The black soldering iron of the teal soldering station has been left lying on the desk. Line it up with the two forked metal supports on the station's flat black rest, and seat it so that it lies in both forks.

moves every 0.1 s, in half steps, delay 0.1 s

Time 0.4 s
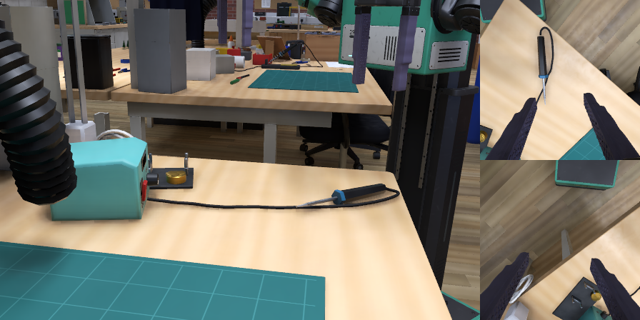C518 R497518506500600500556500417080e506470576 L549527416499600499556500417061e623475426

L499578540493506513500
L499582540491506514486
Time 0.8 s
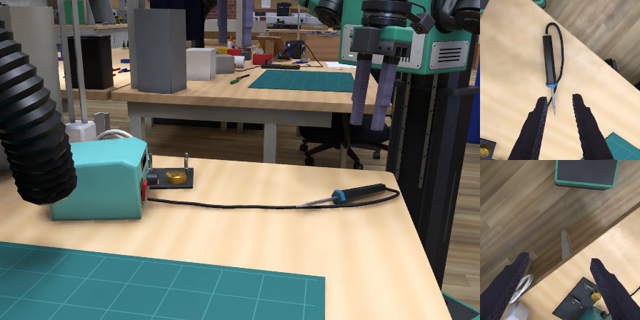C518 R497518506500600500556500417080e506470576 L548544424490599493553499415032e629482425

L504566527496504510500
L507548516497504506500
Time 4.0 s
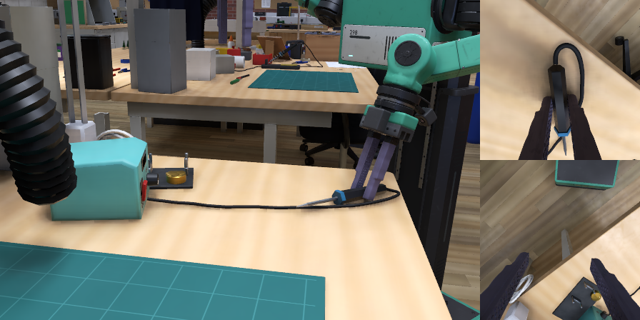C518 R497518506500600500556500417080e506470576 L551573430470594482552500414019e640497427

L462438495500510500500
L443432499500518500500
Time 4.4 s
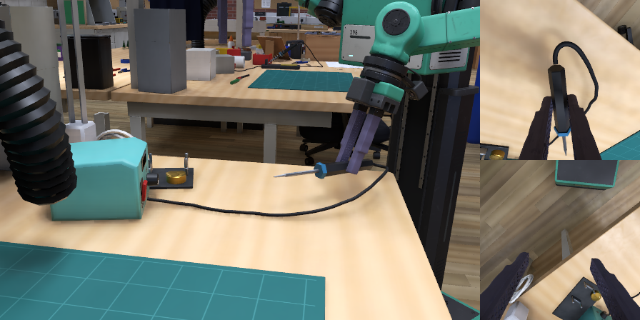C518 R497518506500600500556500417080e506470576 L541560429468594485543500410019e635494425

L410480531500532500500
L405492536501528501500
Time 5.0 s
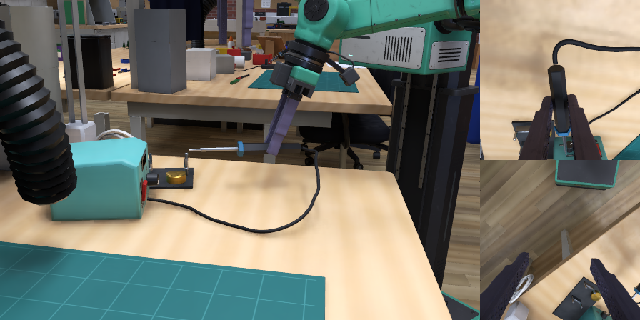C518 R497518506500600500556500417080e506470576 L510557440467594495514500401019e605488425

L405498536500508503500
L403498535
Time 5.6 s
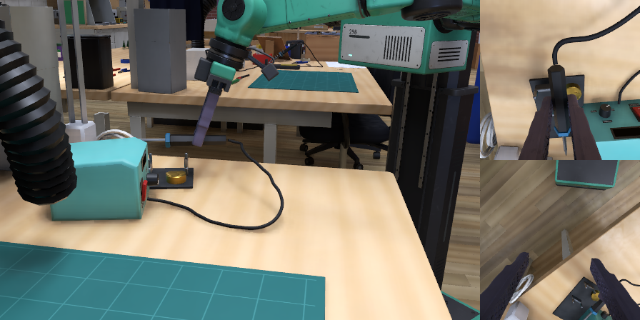C518 R497518506500600500556500417080e506470577 L478557452468595498508500400019e574490442

L439514520
L466520511
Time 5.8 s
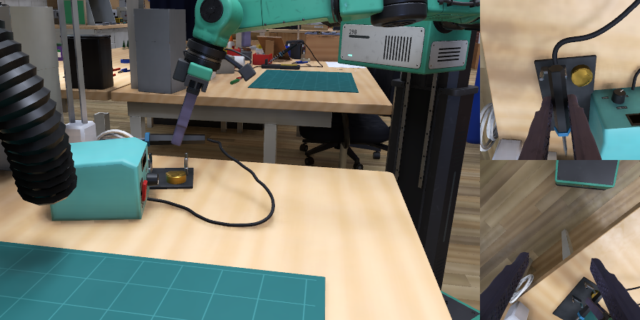C518 R497518506500600500556500417080e506470577 L470558455467595498508501400019e566493453

L487514501
hold
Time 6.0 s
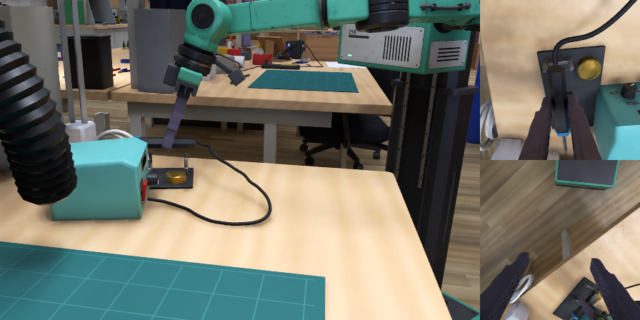C518 R497518506500600500556500417080e506470577 L466560457467594498508500400019e562496460

hold
hold
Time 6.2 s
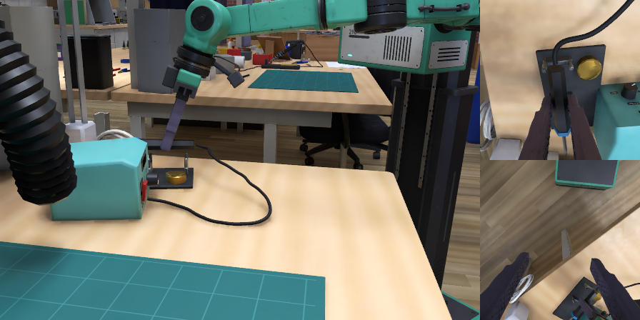C518 R497518506500600500556500417080e506470577 L466561456466594497508500400019e561497462

hold
hold
L507498499
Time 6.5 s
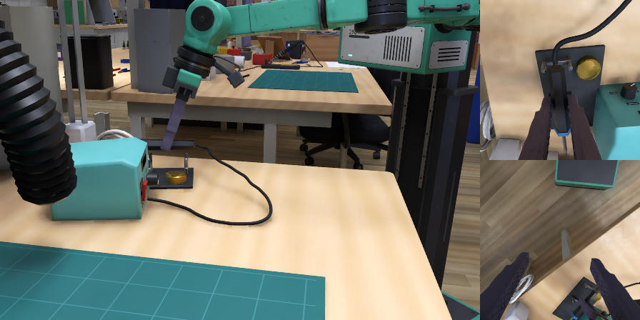C518 R497518506500600500556500417080e506470577 L466561456466594497508500400019e561497461

hold
L507496499
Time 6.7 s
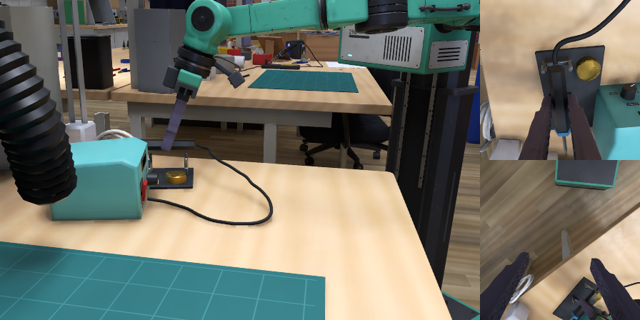C518 R497518506500600500556500417080e506470577 L466561456467594497508500400019e561497461

hold
hold
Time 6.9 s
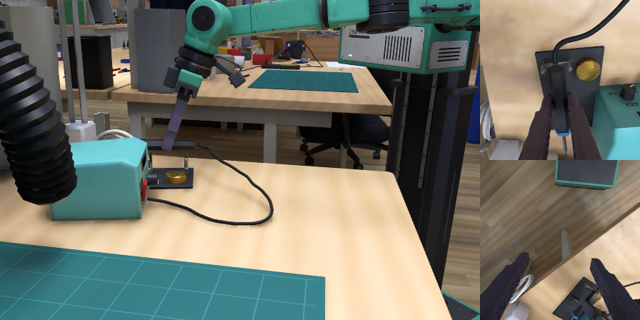C518 R497518506500600500556500417080e506470577 L467561456466594497508500400019e562496460

hold
L504510501500502500500
L504522501
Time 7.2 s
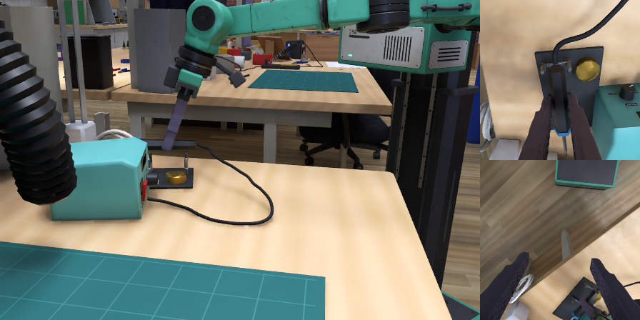C518 R497518506500600500556500417080e506470577 L467561456467594497508500400019e562496460

L504524501
L504522501
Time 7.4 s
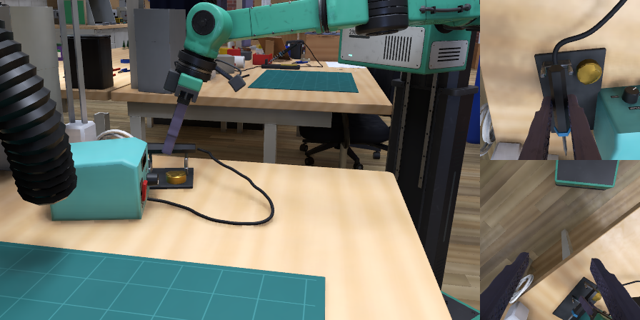C518 R497518506500600500556500417080e506470577 L467563456467594497508500400019e561498461

L504518501
L504516501
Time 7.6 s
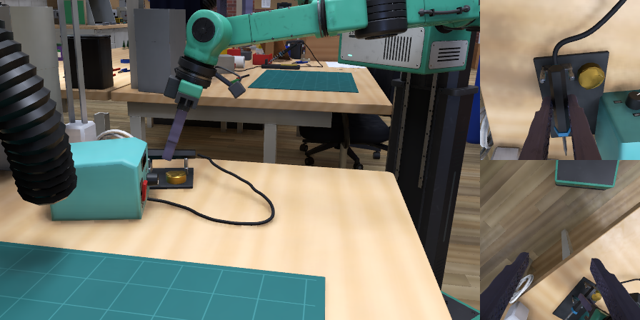C518 R497518506500600500556500417080e506470577 L467566456467594497508500400019e561499462

L506508500
hold
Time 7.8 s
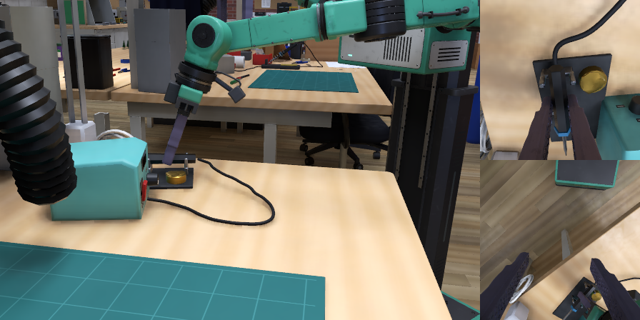C518 R497518506500600500556500417080e506470577 L467568456467594497508500400019e561500462

hold
hold
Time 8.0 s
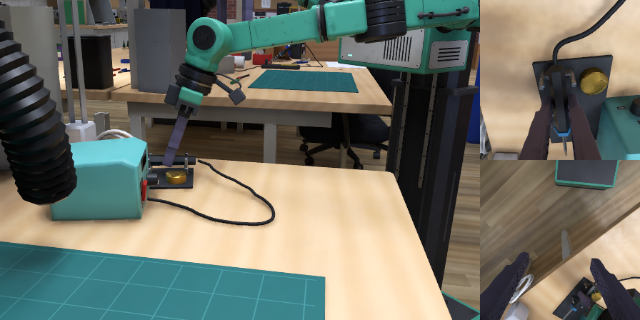C518 R497518506500600500556500417080e506470577 L467568456467594497508500400019e561501462

L504498501500500500516
hold
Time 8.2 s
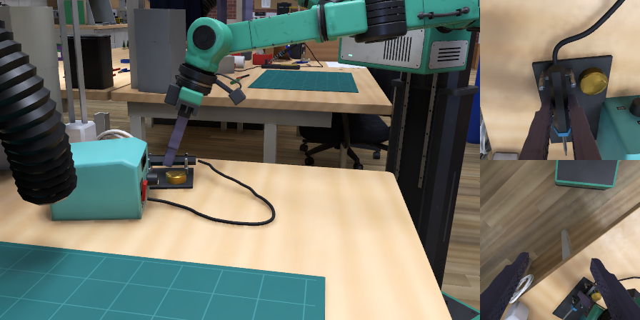C518 R497518506500600500556500417080e506470577 L467568456467594497508500400019e561501462

hold
hold
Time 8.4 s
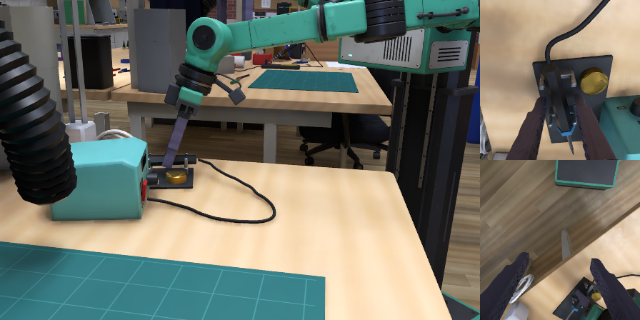C518 R497518506500600500556500417080e506470577 L467568456467594497508500400035e561501462

L508488500
L513472502
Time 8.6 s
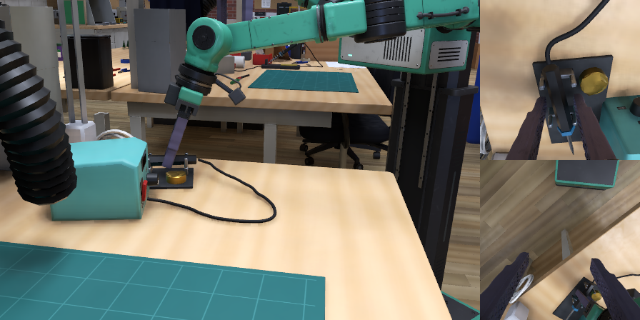C518 R497518506500600500556500417080e506470577 L467568456467594497507500400035e561501462

L520452500500500500508e518466464
L527436502e522456459
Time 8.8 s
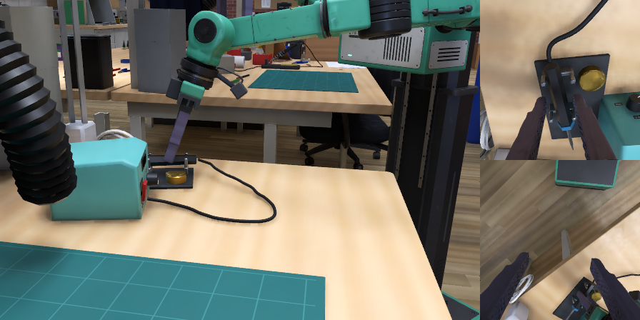C518 R497518506500600500556500417080e506470577 L468564457467594497507500400043e562499459

L531428503501500499516e523454464
L530426502
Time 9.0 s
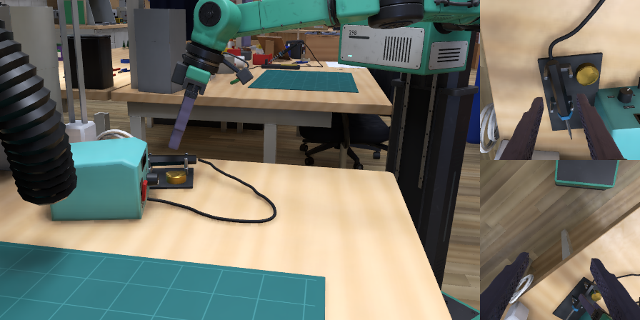C518 R497518506500600500556500417080e506470577 L471557457466594497508499400056e565494454

L527438502501500499505
L518454502
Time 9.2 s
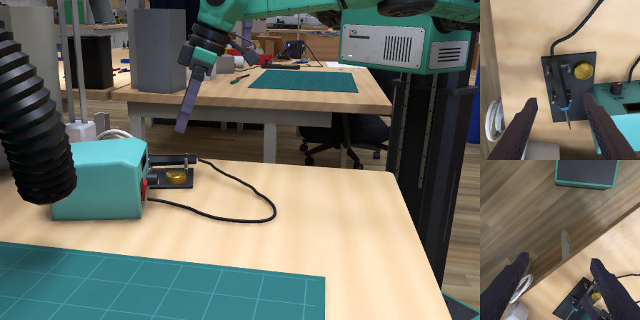C518 R497518506500600500556500417080e506470577 L473549457466594497507500400064e567489450

L513472502
hold
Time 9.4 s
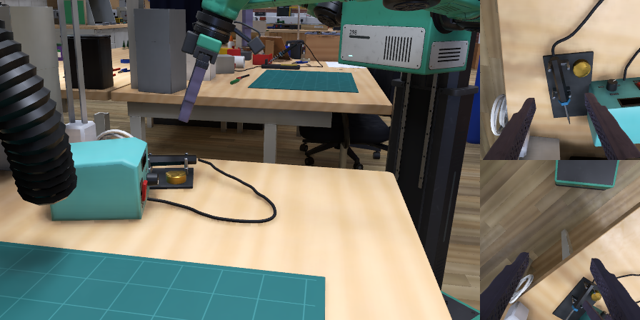C518 R497518506500600500556500417080e506470577 L475545457466594497508500400064e569486448

hold
L503498500
hold
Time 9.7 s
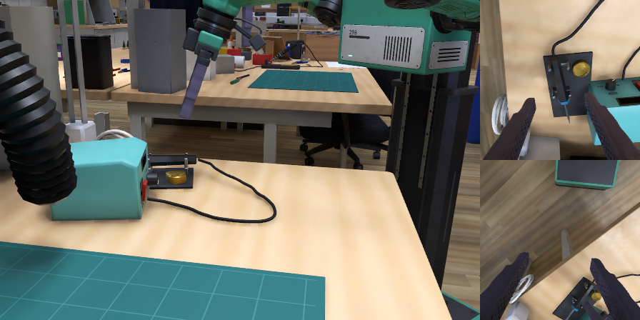C518 R497518506500600500556500417080e506470577 L475545457467594497508500400064e570486448

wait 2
L501498501
hold
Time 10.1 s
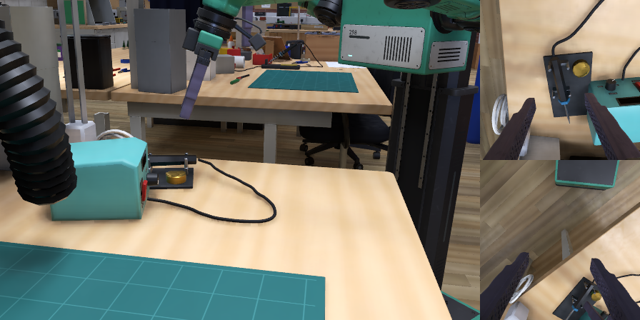C518 R497518506500600500556500417080e506470577 L475545457467594497508500400064e570486448

L501498501
hold
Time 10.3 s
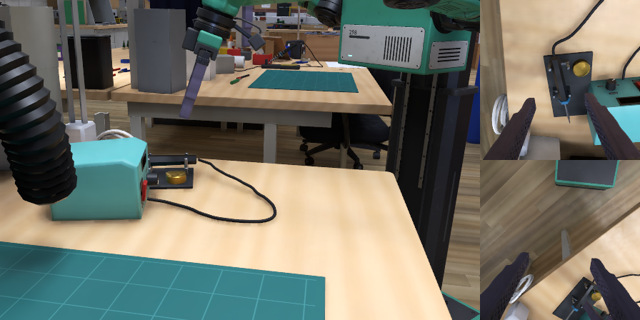C518 R497518506500600500556500417080e506470577 L475545457467594497508500400064e569486448

hold
hold
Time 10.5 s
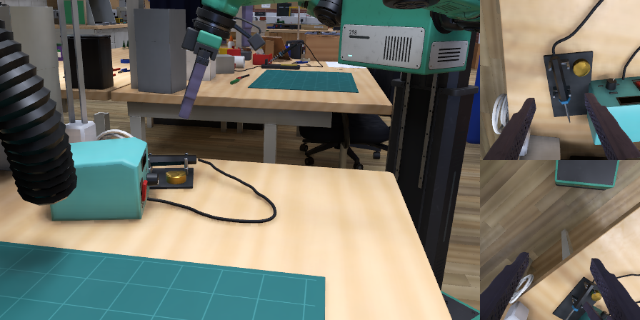C518 R497518506500600500556500417080e506470577 L475545457467594497508500400064e569486448

hold
hold
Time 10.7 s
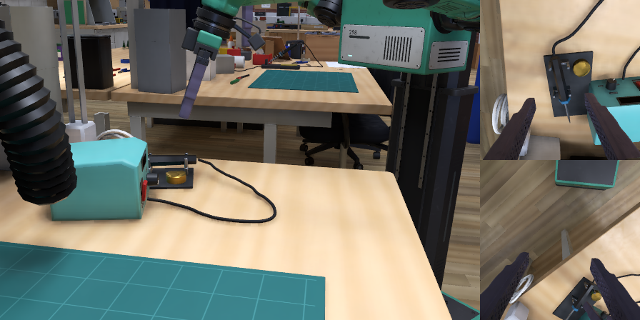C518 R497518506500600500556500417080e506470577 L475545457467594497507500400064e569486448

hold
hold
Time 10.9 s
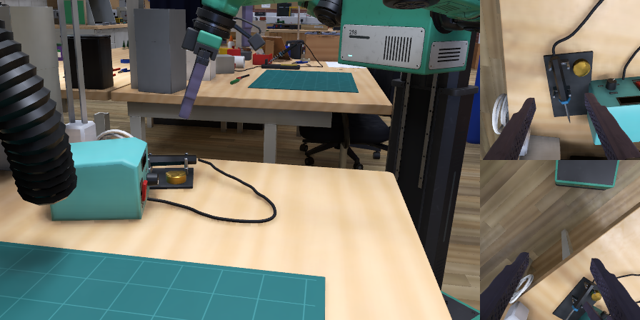C518 R497518506500600500556500417080e506470577 L475545457467594497507500400064e569486448

done
